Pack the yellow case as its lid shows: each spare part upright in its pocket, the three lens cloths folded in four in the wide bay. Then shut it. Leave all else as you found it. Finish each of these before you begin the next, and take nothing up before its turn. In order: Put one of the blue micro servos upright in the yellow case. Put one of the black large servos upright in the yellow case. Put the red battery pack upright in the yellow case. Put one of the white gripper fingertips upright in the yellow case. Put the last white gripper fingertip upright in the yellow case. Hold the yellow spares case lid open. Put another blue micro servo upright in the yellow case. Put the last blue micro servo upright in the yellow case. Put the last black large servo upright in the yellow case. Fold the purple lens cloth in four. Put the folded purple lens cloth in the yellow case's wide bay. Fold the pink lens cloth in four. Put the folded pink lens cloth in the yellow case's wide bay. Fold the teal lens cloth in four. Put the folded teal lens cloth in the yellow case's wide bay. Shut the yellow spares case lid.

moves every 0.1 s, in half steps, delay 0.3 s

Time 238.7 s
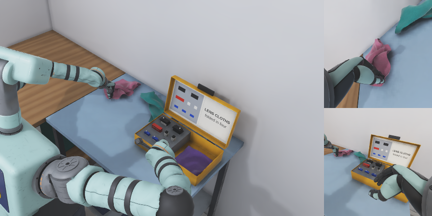C541 R504735460456582537565501576022t512522604i518557605m503557605e516669359 L448774586500600500458500409000t511465605i517460605m504463605e372705539

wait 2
L498492499
L496486499
L496476499
L497470497
L497466497
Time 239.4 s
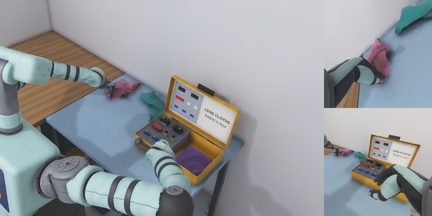C541 R504735460456582537565501576022t512522604i518557605m503557605e516669359 L448774586500600500458500409000t511462605i518462604m504463605e372705539

L497466497
L497474497t501501500i499496501m499495500
L497482497
L498488499
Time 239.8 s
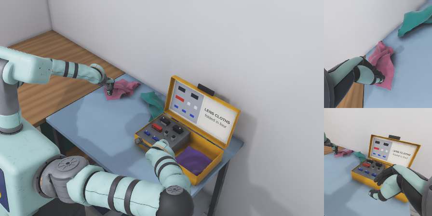C541 R504735460456582537565501576022t512522604i518557605m503557605e516669359 L448768586500600500458500409000t511462605i518462604m504463605e370701540

L498494499t501491497i499506498m500501499
Lt501494498i500505499m500501500
Lt501498499i500503499m500500501
Lt500499499i500502499m500499500
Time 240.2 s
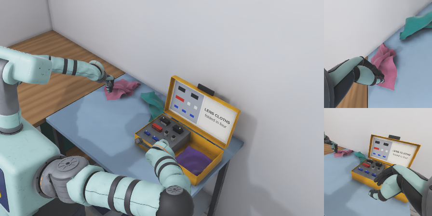C541 R504735460456582537565501576022t512522604i518557605m503557605e516669359 L448765585500600500458500409000t512463605i518457606m503459605e369700540

Lt500499499m500499500
hold
Lt501496499
Lm500501500
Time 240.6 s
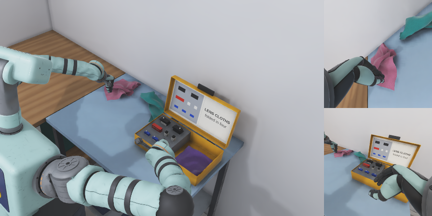C541 R504735460456582537565501576022t512522604i518557605m503557605e516669359 L448765585500600500458500409000t511466605i518459605m503459605e369700540

Li501500500
Lt501497499i501499500
Lm501500500
Lt500498499i500498501
hold
Li500499500
Lt500496499
Li500501499
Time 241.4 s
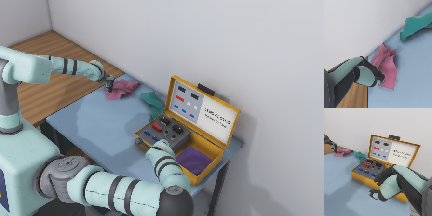C541 R504735460456582537565501576022t512522604i518557605m503557605e516669359 L448765585500600500458500409000t512465604i519458606m504459605e369700540

Lm499501500
Lt500497499i500499500m499500500
Lt500498499
Li500498501
hold
Lt501496499i500499500m500501500
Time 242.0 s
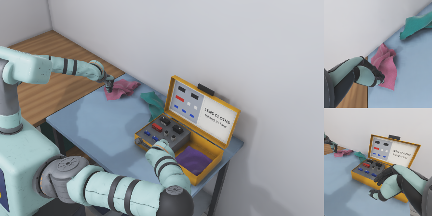C541 R504735460456582537565501576022t512522604i518557605m503557605e516669359 L448765585500600500458500409000t511466604i518459605m503459605e369700540

Li500501499
hold
Lt500497499i500499500
Lt500498499i501498500m500500499
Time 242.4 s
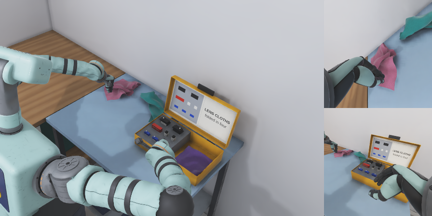C541 R504735460456582537565501576022t512522604i518557605m503557605e516669359 L448765585500600500458500409000t511465604i518459605m503459605e369700540

L498500499t500502499i501494501m500496500
L498504499t500511500i501486502m499487501
L498510499t500517500i501481502m499484501
L497516500t501515500i500481501m501485500
L497518500i499486499
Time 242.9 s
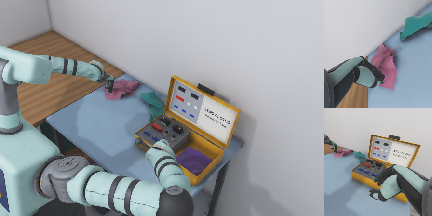C541 R504735460456582537565501576022t512522604i518557605m503557605e516669359 L448766585500600500458500409000t511468604i519456606m503454605e370701540

L497518500499502502500i499495498
L499518502
L499516502
L498512499t500500501
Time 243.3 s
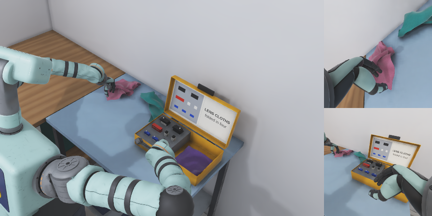C541 R504735460456582537565501576022t512522604i518557605m503557605e516669359 L448770586500600499458499409031t512483604i518438606m504440605e371703540

L498508499t501499501i500501500
hold
hold
L497498497
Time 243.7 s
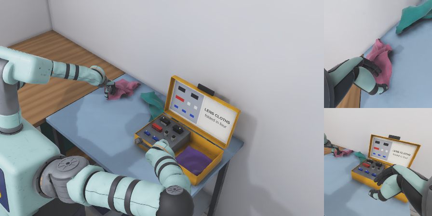C541 R504735460456582537565501576022t512522604i518557605m503557605e516669359 L448774586499600499458499409031t512483605i518439606m504439605e372705539

hold
hold
L498498499
hold
L498500499
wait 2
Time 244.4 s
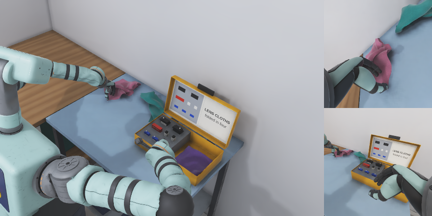C541 R504735460456582537565501576022t512522604i518557605m503557605e516669359 L448774586499600499458499409030t513482605i518440606m504439605e372705539

L498500499
Li499500500
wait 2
Lt500494500i500505500m500505500
hold
Lt500494500i500506500m500505500
L497502497t500494500i500506500m500505500
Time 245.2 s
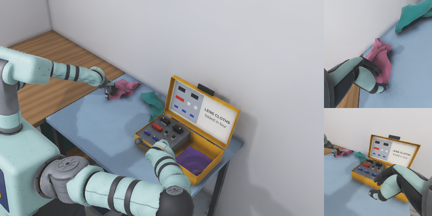C541 R504735460456582537565501576022t512522604i518557605m503557605e516669359 L448775586500600500458499409029t513482605i517440605m504440605e372706539

Lt500494500i500506500m500505500
Lt500494500i500506500m500505500
L497500500t500494500i500506500m500505500
Lt500494500i500506500m500505500
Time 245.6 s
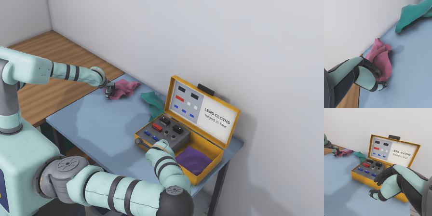C541 R504735460456582537565501576022t512522604i518557605m503557605e516669359 L448774586500600499458499409014t513474605i517448606m504447605e372706539

L497502500t500494500i500507500m500505500
L498502499t500493500i500507499m500506500
Lt500493499i500507498m500506499
Lt500492499m500506500
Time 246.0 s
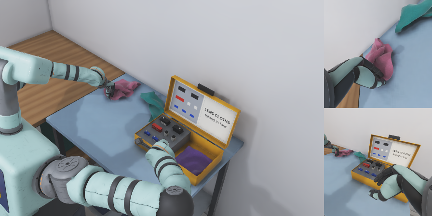C541 R504735460456582537565501576022t512522604i518557605m503557605e516669359 L448774586500600499458499409001t512468605i518455606m504453606e372706539

L497502500t501495498i500503499
Lt502485495i499509496m500505497
Lt503474490i498516493m500507495
Lt505466485i497521490m501510494
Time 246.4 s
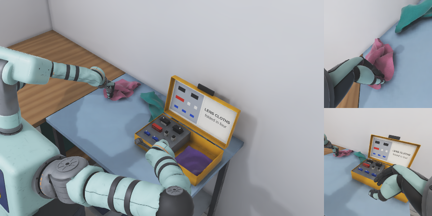C541 R504735460456582537565501576022t512522604i518557605m503557605e516669359 L448774586500600499458499409000t512467606i518457606m504458606e372706539

Lt505471486m501507496
hold
Lm502507496
hold
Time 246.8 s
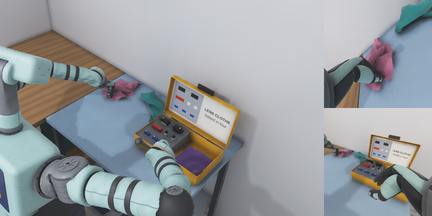C541 R504735460456582537565501576022t512522604i518557605m503557605e516669359 L448775586499600499458499409000t510459604i518461604m503461604e372706539

hold
hold
L498492499
L497486497
L497478497501502498500
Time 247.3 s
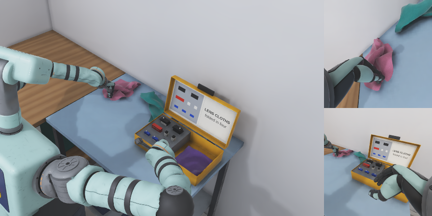C541 R504735460456582537565501576022t512522604i518557605m503557605e516669359 L448775586499600499458499409000t511458604i518461604m502461604e372706539

L497472497
L497470497
L497472497
L500476497
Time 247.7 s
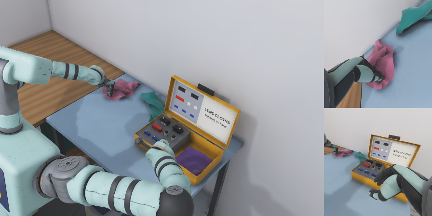C541 R504735460456582537565501576022t512522604i518557605m503557605e516669359 L448771586500600500457500410000t511458604i518462604m502461604e370704540

L498482499t502504501i500497501m501497501
L498490499t502505501
L498494499
Lt502499499i499503499m501500500
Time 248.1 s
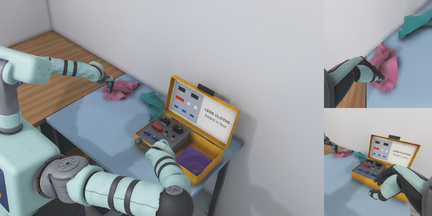C541 R504735460456582537565501576022t512522604i518557605m503557605e516669359 L448766586500600500457500410000t511458604i518460605m502461604e369702540

Lt502497498i500504498
Lt501501500i500502500m500499501
Lt500503500i501500500m499498501
Lt500501499m499499501
Lt500501499
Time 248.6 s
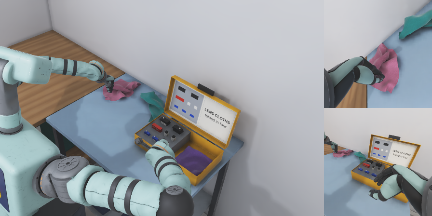C541 R504735460456582537565501576022t512522604i518557605m503557605e516669359 L448766586500600500457500410000t511459603i518459605m504460604e369701540

hold
Lt500501500i501500500m499498501
L497498497t499507501i501495502m498492502
L497500497500502500500t499517502i502486503m499484503
L498500499500504500500t499522501i500481501m499481502
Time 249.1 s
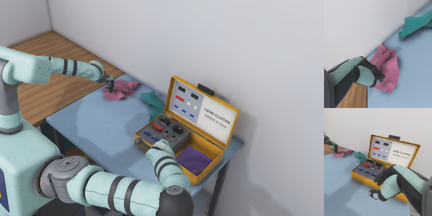C541 R504735460456582537565501576022t512522604i518557605m503557605e516669359 L448766586500600500457500410000t511461602i520459605m502460604e369701540

L497500500500504500500i500483501m500486500
L496502499501504498500t501509500i499490499m501493499
L497504497501506498500i498496498
L497504497500506500500
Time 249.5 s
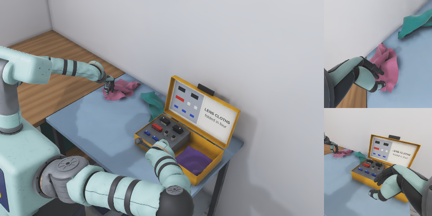C541 R504735460456582537565501576022t512522604i518557605m503557605e516669359 L447767586500600500454500411028t510481603i520440608m501440607e369702540

L497506497500506500500t501500500i499500499
L496506499500508500500m501500500
L496506499500508500500t501499501i499501500m501501499
L496506499500508500500t501499501
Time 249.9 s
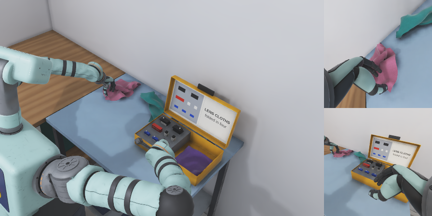C541 R504735460456582537565501576022t512522604i518557605m503557605e516669359 L447768586500600500451500413031t511483604i519439606m502439606e368703540

L497506497500508500500
L497506497500506500500
L496506499500506500500
L496506499500508500500
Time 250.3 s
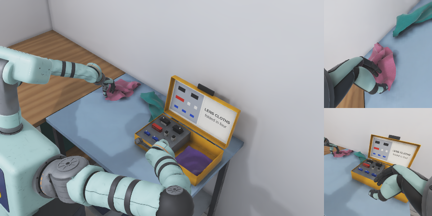C541 R504735460456582537565501576022t512522604i518557605m503557605e516669359 L447771586500600500445500416030t512482605i518440606m503440605e367704540

L497506497500508500500
L497504497501506498500
L497504497500506500500
L497502497500504500500
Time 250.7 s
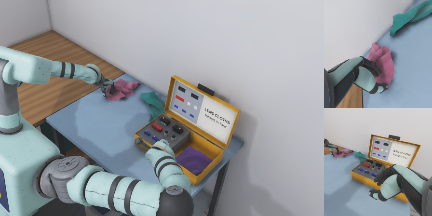C541 R504735460456582537565501576022t512522604i518557605m503557605e516669359 L446773586500600500441500419029t512482605i518440606m503440605e367705540

L497500500500504500500
L497500500
hold
hold
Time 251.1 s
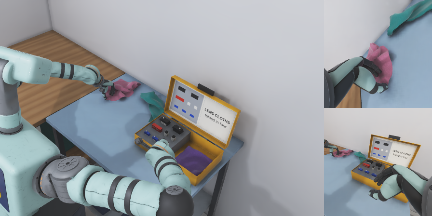C541 R504735460456582537565501576022t512522604i518557605m503557605e516669359 L446774586500600500438500422029t512482605i518440606m503440605e366705540

hold
L498498499
L498500499
hold
L497498497
hold
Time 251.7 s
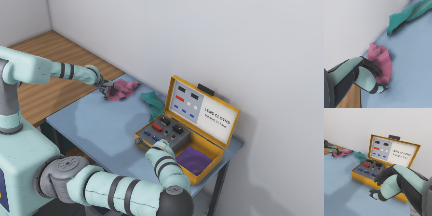C541 R504735460456582537565501576022t512522604i518557605m503557605e516669359 L446774586500600500438500422029t512482605i518440606m503440605e367706540

L498500499
hold
hold
Lt500496500i500504500m500503500
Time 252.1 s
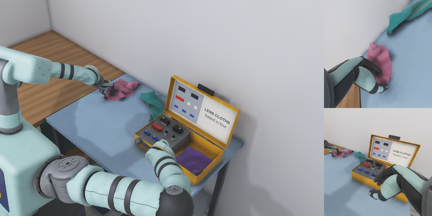C541 R504735460456582537565501576022t512522604i518557605m503557605e516669359 L446775586500600500438500422029t512482605i518440606m503440605e367706540

Lt500495500i500506500m500505500
L498502499t500495500i500506500
Lt500495500i500506500m500505500
Lt500496500m500504500
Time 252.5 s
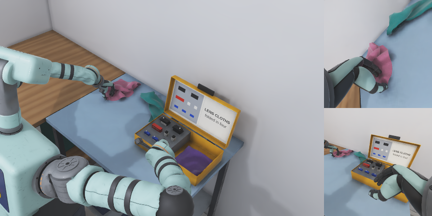C541 R504735460456582537565501576022t512522604i518557605m503557605e516669359 L446775586500600500438500422022t513478605i518444606m503444605e367706540

L497502497t500496499i500504499m500501500
Lt501492498i500506498m500503499
Lt501491497i500507498m500503499
hold
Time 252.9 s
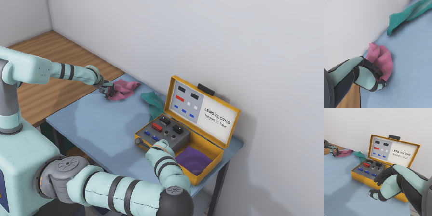C541 R504735460456582537565501576022t512522604i518557605m503557605e516669359 L446775586500600500438500422014t513474604i517449605m503447605e367706540

hold
Lt500498500i500501500
Lt500499500
Lt500500501i500500501
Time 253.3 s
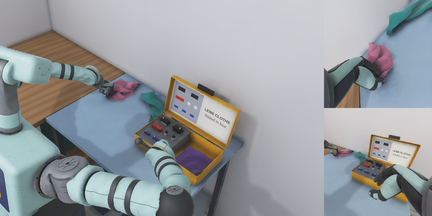C541 R504735460456582537565501576022t512522604i518557605m503557605e516669359 L446775586500600500438500422002t513467603i518454604m503450604e367706540

Lt500502501
Li500499501m500500501
Lt500502501
Lt500499500i500500499m500501500
Lt500493498i500504498m500504499
Lt501486494i499509496m500506498
Lt501484493i499510496m501506498
L498498499t502485494
hold
Li500511496
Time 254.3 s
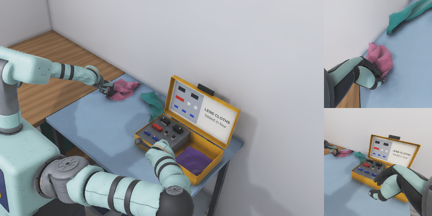C541 R504735460456582537565501576022t512522604i518557605m503557605e516669359 L446775586500600500438500422000t512466603i517455604m503455603e367706540

Lt502485494m500503499
hold
Lt502484493i499512495
Lm500504498
L498496499
L498494499
L498492499
L498486496
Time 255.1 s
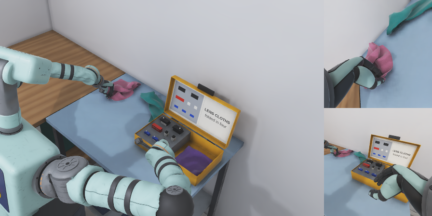C541 R504735460456582537565501576022t512522604i518557605m503557605e516669359 L446775586500600500438500422000t512465603i518455605m504456604e367706540

L498478496m500503499
L497474497
L497472497
L498470499
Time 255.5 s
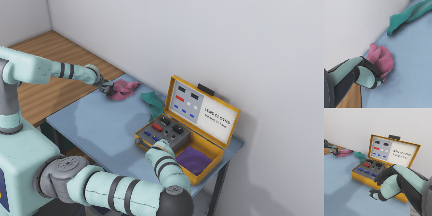C541 R504735460456582537565501576022t512522604i518557605m503557605e516669359 L446772585500600500438500422000t512465603i518455605m504456603e366704540

L498470499i499512495
L498470496
L497470497
L497474497
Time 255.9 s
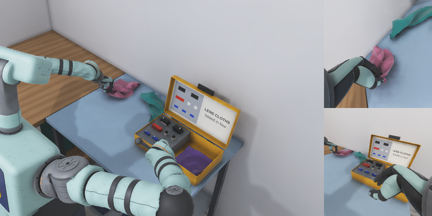C541 R504735460456582537565501576022t512522604i518557605m503557605e516669359 L446766585500600500438500422000t512465603i518456605m504456604e365701540

L500478497498502499500m500504498
L498482499
L498486499500500500500
hold
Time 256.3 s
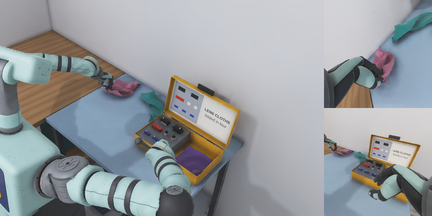C541 R504735460456582537565501576022t512522604i518557605m503557605e516669359 L446761585500600500437500422000t512465603i519456605m504456604e363699541

hold
hold
hold
hold
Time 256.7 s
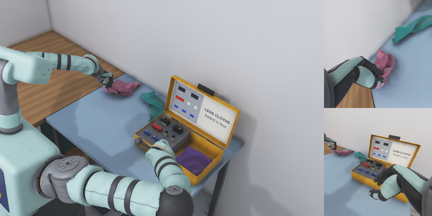C541 R504735460456582537565501576022t512522604i518557605m503557605e516669359 L446760585500600500437500422000t512465603i519456605m504457604e363698541

hold
hold
hold
hold
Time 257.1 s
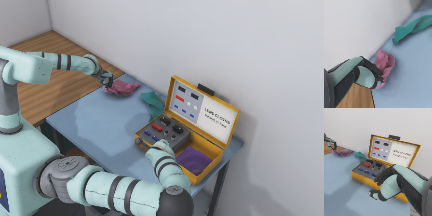C541 R504735460456582537565501576022t512522604i518557605m503557605e516669359 L446760585500600500437500422000t512465603i519456605m504457604e363698541

hold
hold
hold
hold
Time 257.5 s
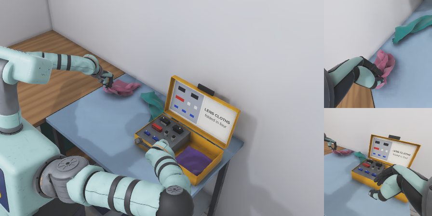C541 R504735460456582537565501576022t512522604i518557605m503557605e516669359 L446760585500600500437500422000t513465603i519456605m504457603e363698541

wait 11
L495488496
L495478493
L495470491
L493462489
L491452485500502500500
L491444482
